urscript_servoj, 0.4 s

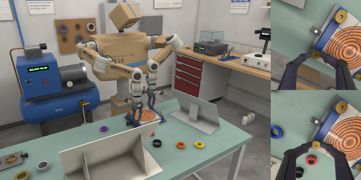R joints 88 -1 -109 67 -71 4 39, 419 -85 55, 0 0 -100, -51 86 0, 19, tips 0 -17 145, 0 18 146. L joints 103 -3 -129 107 -48 1 -39, 303 91 55, 0 0 -100, 57 -82 0, 19, tips 0 17 145, 0 -18 146. Torso joints 614. Base. Camera 1322 -545 728, -81 41 -41, 45 89 -1
servoj([1.5274, -0.0245, -1.9056, 1.1700, -1.2434, 0.0784, 0.6855]) # right
rq_move(217) # right
set_thumb([0.000, -0.017, 0.145]) # right
set_index([0.000, 0.018, 0.146]) # right
servoj([1.7950, -0.0498, -2.2556, 1.8733, -0.8459, 0.0167, -0.6812]) # left
rq_move(217) # left
set_thumb([0.000, 0.017, 0.145]) # left
set_index([0.000, -0.018, 0.146]) # left
set_torso([0.614])
set_base([0.000, 0.000, 0.0000])

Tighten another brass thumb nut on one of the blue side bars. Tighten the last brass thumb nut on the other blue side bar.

servoj([1.5229, -0.0264, -1.9028, 1.1570, -1.2435, 0.0785, 1.2040]) # right
rq_move(249) # right
set_thumb([0.000, 0.010, 0.130]) # right
set_index([0.000, -0.021, 0.122]) # right
servoj([1.7977, -0.0550, -2.2626, 1.8656, -0.8378, 0.0283, -1.2082]) # left
rq_move(249) # left
set_thumb([0.000, -0.008, 0.132]) # left
set_index([0.000, 0.020, 0.124]) # left
